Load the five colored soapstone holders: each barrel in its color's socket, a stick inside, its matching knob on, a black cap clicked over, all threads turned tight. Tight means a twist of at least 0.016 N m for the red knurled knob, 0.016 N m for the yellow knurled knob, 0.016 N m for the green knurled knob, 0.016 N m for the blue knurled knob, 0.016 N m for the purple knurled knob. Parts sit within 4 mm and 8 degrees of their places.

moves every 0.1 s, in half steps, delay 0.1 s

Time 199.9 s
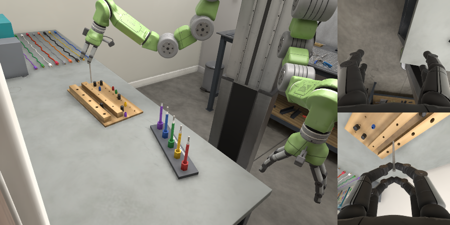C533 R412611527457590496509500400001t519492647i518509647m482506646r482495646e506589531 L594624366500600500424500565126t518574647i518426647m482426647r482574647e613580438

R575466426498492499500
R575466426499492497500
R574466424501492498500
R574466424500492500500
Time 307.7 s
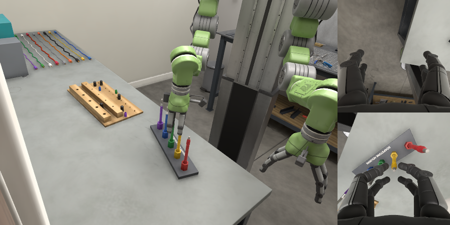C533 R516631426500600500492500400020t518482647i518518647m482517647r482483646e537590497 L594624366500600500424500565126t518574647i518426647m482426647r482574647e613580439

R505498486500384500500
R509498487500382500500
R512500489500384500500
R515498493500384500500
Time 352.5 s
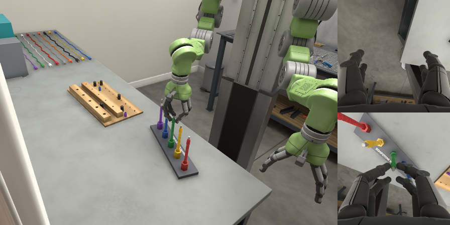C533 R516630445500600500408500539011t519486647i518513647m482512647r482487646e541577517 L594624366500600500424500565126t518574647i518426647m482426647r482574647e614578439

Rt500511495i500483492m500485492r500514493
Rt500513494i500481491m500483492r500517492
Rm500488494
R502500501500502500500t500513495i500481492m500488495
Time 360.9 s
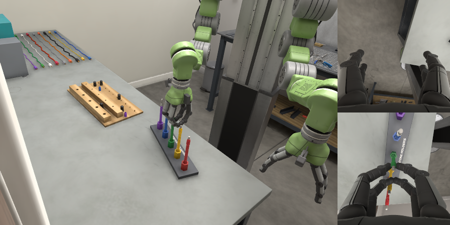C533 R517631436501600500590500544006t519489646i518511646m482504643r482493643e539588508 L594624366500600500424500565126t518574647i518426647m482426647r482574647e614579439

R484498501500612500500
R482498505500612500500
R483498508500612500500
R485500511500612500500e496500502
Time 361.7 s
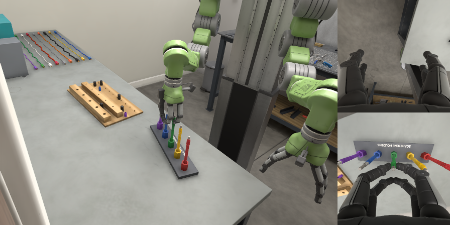C533 R510630439500600500533500406006t518489646i518511646m482504643r482493643e537591507 L594624366500600500424500565126t518574647i518426647m482426647r482574647e614579439

R503500521500612500500e504500512
R506500519500612500500e505498513
R509498516500604500500e504498512
R513498513500594500500t501509495i500485493m500490495r500510495e506500509
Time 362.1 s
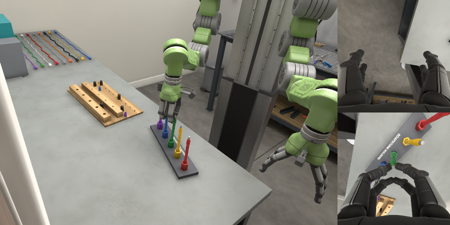C533 R510631442500600500461500408003t518491645i518510646m482504643r482493643e538591511 L594624366500600500424500565126t518574647i518426647m482426647r482574647e613579439

R513498509500572500500t500502500i500496499m500497499r500504499e505504506
R512498503498548499500t500497501i500503501m500501500r500499500e502506501
R508498498498524499500t500496501i500505501m500501500r500499500e501504498
R504498498t500497500i500505501m500502500r500498500
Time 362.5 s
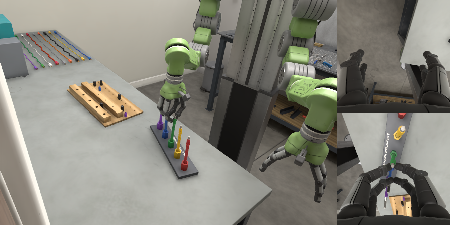C533 R512631445500600500417500445003t518490646i518509646m482506644r482492644e539592513 L594623366500600500424500565126t518574647i518426647m482426647r482574647e613580439

R503498499500500500500t500497500i500504500m500502500r500498500
Rt500496500i500505500m500503500r500497500
Ri500503500m500503500
Ri500503500m500504500r500498500
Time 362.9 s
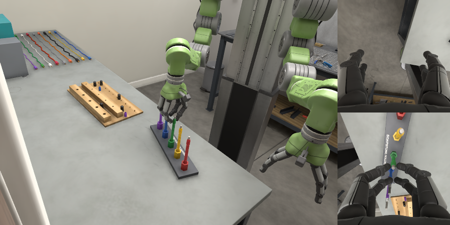C533 R512630444500600500416500446013t518485646i518515646m482508644r482490644e539592513 L594624366500600500424500565126t518574647i518426647m482426647r482574647e613580438

Rt501498500m500506501r500496501
Rm500506502r500495502
Ri500501500m500506502r500495502
Rt500499501m500504502
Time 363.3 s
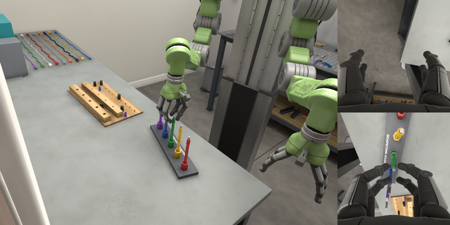C533 R512630444500600500416500445017t518483646i518517646m482514645r482485645e539592513 L594624366500600500424500565126t518574647i518426647m482426647r482574647e613580438

R499492502t500498501i500502501m500504502r500497501
R499478502m500503501r500497501
R501464503t500499500i500502500
R499452504i500501500
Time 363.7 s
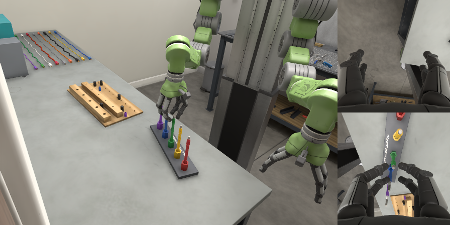C533 R512627444500600500416500445021t518481647i518518647m482518647r482482647e539591512 L594624366500600500424500565126t518574647i518426647m482426647r482574647e613580438

R489452512500498500500e497458501
R472462527501494498500e497456512
R455478542501492498500e495462521
R439494553500488500500e496474527
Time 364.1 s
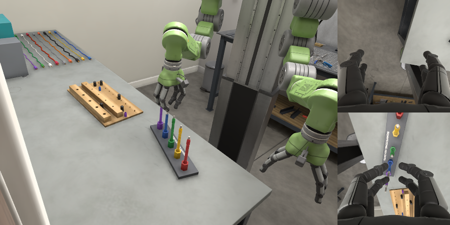C533 R509619447500600500417500444022t518481647i518519647m482519647r482481647e538582513 L594624366500600500424500565126t518574647i518426647m482426647r482574647e613579439

R429504561498486499500e496482527
R424512565498486499500e494492523
R422518568499486502500
R421520569502484504500
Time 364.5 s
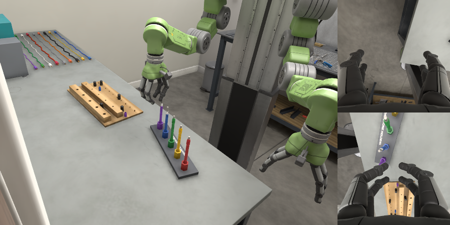C533 R492620461502600499424500435022t518481647i518519647m482519647r482481647e538578519 L594624366500600500424500565126t518574647i518426647m482426647r482574647e613579439

R421522572505484503500
R423522573505484506500
R428520574506484509500
R428518577508484510500
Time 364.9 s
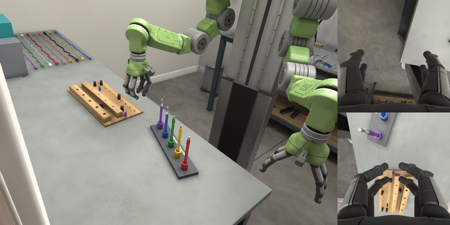C533 R475625476499600501433500426022t518481647i518519647m482519647r482481647e535579522 L594624366500600500424500565126t518574647i518426647m482426647r482574647e613579439

R430518578509484511500e490500508
R431520579511484512500
R434520578511484515500
R436520580512484518500
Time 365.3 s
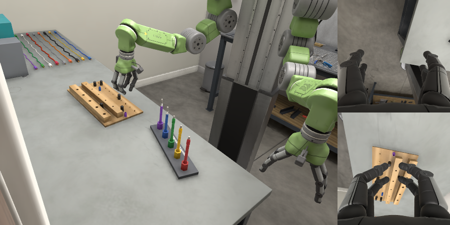C533 R459629494491599507442500418022t518481647i518519647m482519647r482481647e533580523 L594624366500600500424500565126t518574647i518426647m482426647r482574647e613579439

R437518581511484520500
R437518581511484520500
R439518582511484522500
R439520582513484523500
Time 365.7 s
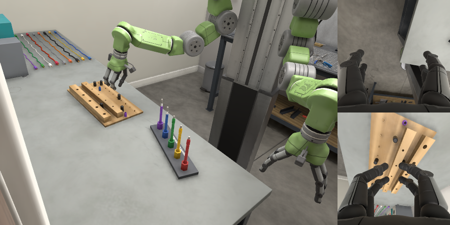C533 R445634511477597512453500412022t518481647i518519647m482519647r482481647e532584526 L594624366500600500424500565126t518574647i518426647m482426647r482574647e613579439

R442520581511486522500
R442518581510486524500
R442518581510484524500
R444522578509484523500
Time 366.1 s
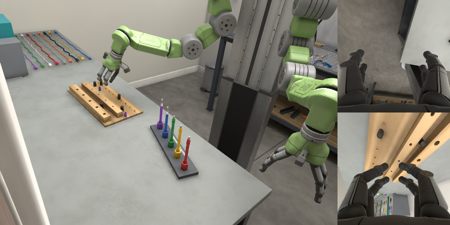C533 R431638529460590516463500407022t518481647i518519647m482519647r482481647e533588528 L594624366500600500424500565126t518574647i518426647m482426647r482574647e613579439

R447526573507486522500
R453530569507488522500
R460534558505490518500
R469538545504490515500
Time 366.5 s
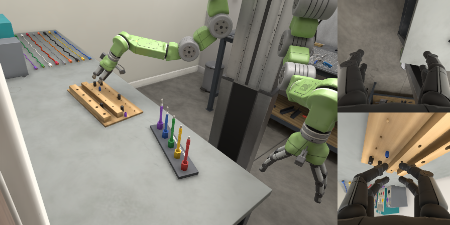C533 R420644545446583515472500404022t518481647i518519647m482519647r482481647e531592531 L594623366500600500424500565126t518574647i518426647m482426647r482574647e613579438

R481536528
R492530512501498506500
R499518502
R501506498
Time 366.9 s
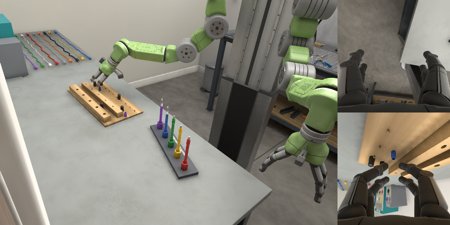C533 R416652550441579515476500403022t518481647i518519647m482519647r482481647e529594532 L594623366500600500424500565126t518574647i518426647m482426647r482574647e613579438

hold
hold
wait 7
R503498499
hold
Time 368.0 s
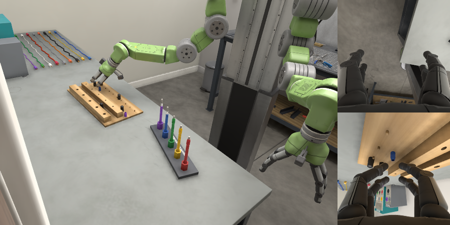C533 R416652550441579515476500403022t518481647i518519647m482519647r482481647e529594532 L594623366500600500424500565126t518574647i518426647m482426647r482574647e613579439

hold
hold
R502516501e500518500
R501526503e500518500
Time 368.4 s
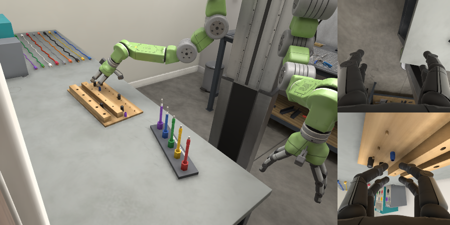C533 R416652550440579515476500403022t518481647i518519647m482519647r482481647e529594532 L594623366500600500424500565126t518574647i518426647m482426647r482574647e613579439

R501522503
R501514503t500503500i500497500m500497500r500503500
R503512502t500505500i500495500m500495500r500506500
R502504501t500505500i500495500m500495500
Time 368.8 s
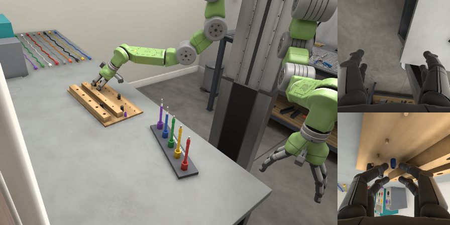C533 R416657550441579515476500403019t518483647i518518647m482518647r482482647e529597532 L594623366500600500424500565126t518574647i518426647m482426647r482574647e613580438

Rt500505500i500495500m500495500r500506500
Rt500505500i500495500m500495500r500506500
Rt500505500i500495500m500495500r500506500
Rt500500499i500499500m500494500r500506500
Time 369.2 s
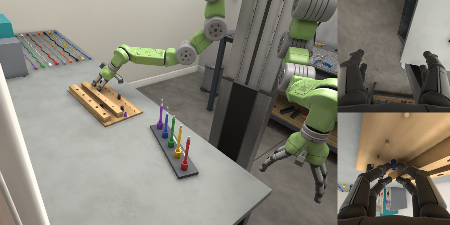C533 R416658550441579515476500403010t518488647i518514647m482512647r482489647e529597532 L594623366500600500424500565126t518574647i518426647m482426647r482574647e613580438

Rt500499499m500494500r500506500
Rm500494500
Rt500505499i500493498m500497498r500504498
Rt500509497i500488495m500492495r500508495
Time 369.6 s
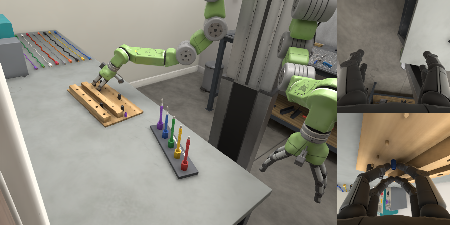C533 R416658550441579515476500403011t518487647i518514648m482508647r482494648e529597532 L594623366500600500424500565126t518574647i518426647m482426647r482574647e613580438

Rt500510497i500487495m500491495r500510494
hold
R502496501
R502494501t500508497
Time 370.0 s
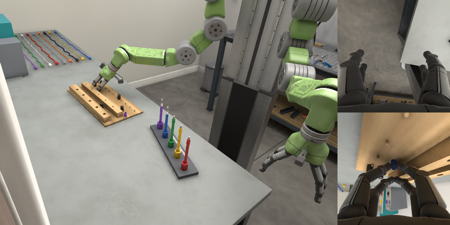C533 R416658550441579515476500403008t518489647i518512647m482507646r482495646e529597532 L594623366500600500424500565126t518574647i518426647m482426647r482574647e613580438

hold
hold
R502498501
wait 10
Rt500504498i500493498m500495498r500505498
Rt500501500i500499500m500499500r500501500
